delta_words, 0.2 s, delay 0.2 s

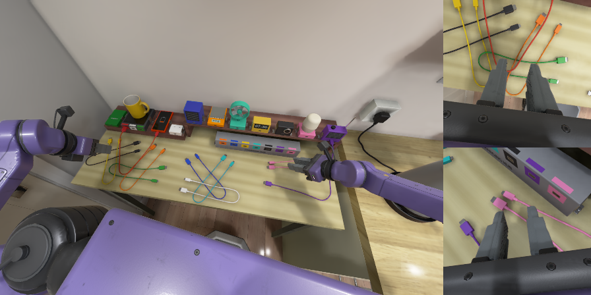R 291 598 307, -48 70 52, 73 0 68, 28. L -407 482 305, 7 90 43, 99 0 -16, 28. Base. Head 16 57. Camera 679, 0 84 54, 100 0 0

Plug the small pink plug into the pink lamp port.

R left 15 down 22 away 34 tipaway 1 ccw 8 tipleft 1 open 20 L right 1 up 1 near 1 B500500500
